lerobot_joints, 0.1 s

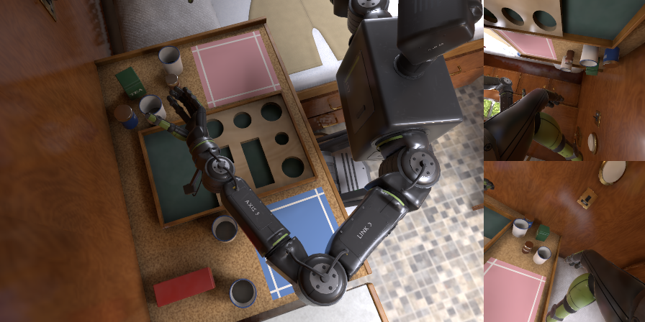R joints 75 64 -34 113 -106 104 -144, 448 -332 248, 0 0 -100, 100 0 0, 96, tips 15 -12 123, 21 106 124, 4 106 125, -13 107 122, -28 104 102. L joints 97 44 -98 101 -15 9 -25, 584 8 265, 75 -58 32, 31 73 61, 96, tips 15 12 123, 21 -106 124, 4 -106 125, -13 -107 122, -28 -104 102. Torso joints 372. Base. Camera 428 395 969, -3 -32 -95, -100 9 0
{"right_j1.pos": 75.0, "right_j2.pos": 64.3, "right_j3.pos": -34.1, "right_j4.pos": 112.9, "right_j5.pos": -106.2, "right_j6.pos": 103.7, "right_j7.pos": -143.7, "right_grip.pos": 100, "right_thumb_x.pos": 14.9, "right_thumb_y.pos": -12.0, "right_thumb_z.pos": 123.1, "right_index_x.pos": 21.1, "right_index_y.pos": 105.6, "right_index_z.pos": 124.2, "right_middle_x.pos": 4.0, "right_middle_y.pos": 106.3, "right_middle_z.pos": 125.3, "right_ring_x.pos": -12.5, "right_ring_y.pos": 106.7, "right_ring_z.pos": 121.6, "right_little_x.pos": -28.1, "right_little_y.pos": 104.3, "right_little_z.pos": 102.2, "left_j1.pos": 97.2, "left_j2.pos": 44.0, "left_j3.pos": -97.7, "left_j4.pos": 100.9, "left_j5.pos": -14.6, "left_j6.pos": 9.4, "left_j7.pos": -24.9, "left_grip.pos": 100, "left_thumb_x.pos": 15.1, "left_thumb_y.pos": 12.0, "left_thumb_z.pos": 123.1, "left_index_x.pos": 21.1, "left_index_y.pos": -105.7, "left_index_z.pos": 124.2, "left_middle_x.pos": 4.0, "left_middle_y.pos": -106.2, "left_middle_z.pos": 125.3, "left_ring_x.pos": -12.5, "left_ring_y.pos": -106.9, "left_ring_z.pos": 121.6, "left_little_x.pos": -28.1, "left_little_y.pos": -104.4, "left_little_z.pos": 102.2, "t1.pos": 371.6, "forward.pos": 0.0, "left.pos": 0.0, "turn_left.pos": 0.0}

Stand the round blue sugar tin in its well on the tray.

{"right_j1.pos": 75.1, "right_j2.pos": 64.3, "right_j3.pos": -34.1, "right_j4.pos": 112.9, "right_j5.pos": -106.2, "right_j6.pos": 103.7, "right_j7.pos": -143.7, "right_grip.pos": 100, "right_thumb_x.pos": 14.9, "right_thumb_y.pos": -12.0, "right_thumb_z.pos": 123.1, "right_index_x.pos": 21.1, "right_index_y.pos": 105.6, "right_index_z.pos": 124.3, "right_middle_x.pos": 3.9, "right_middle_y.pos": 106.3, "right_middle_z.pos": 125.3, "right_ring_x.pos": -12.6, "right_ring_y.pos": 106.7, "right_ring_z.pos": 121.6, "right_little_x.pos": -28.2, "right_little_y.pos": 104.3, "right_little_z.pos": 102.2, "left_j1.pos": 97.8, "left_j2.pos": 47.7, "left_j3.pos": -100.3, "left_j4.pos": 102.5, "left_j5.pos": -2.6, "left_j6.pos": -0.9, "left_j7.pos": -11.5, "left_grip.pos": 100, "left_thumb_x.pos": 15.0, "left_thumb_y.pos": 11.9, "left_thumb_z.pos": 123.1, "left_index_x.pos": 21.1, "left_index_y.pos": -105.6, "left_index_z.pos": 124.2, "left_middle_x.pos": 3.9, "left_middle_y.pos": -106.2, "left_middle_z.pos": 125.3, "left_ring_x.pos": -12.6, "left_ring_y.pos": -106.9, "left_ring_z.pos": 121.5, "left_little_x.pos": -28.1, "left_little_y.pos": -104.4, "left_little_z.pos": 102.2, "t1.pos": 371.8, "forward.pos": -0.2, "left.pos": 0.2, "turn_left.pos": 0.0}
